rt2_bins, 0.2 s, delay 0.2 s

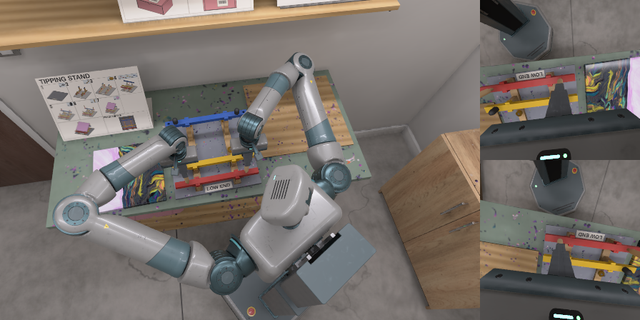R 350 -97 164, 0 0 -100, 46 89 0, 0. L 464 125 164, 0 0 -100, 46 89 0, 0. Base. Camera -43 283 1228, 35 -30 -89, -63 -77 1

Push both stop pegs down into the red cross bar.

0 128 128 124 128 128 128 255 128 128 125 128 128 128 254 128 128 128
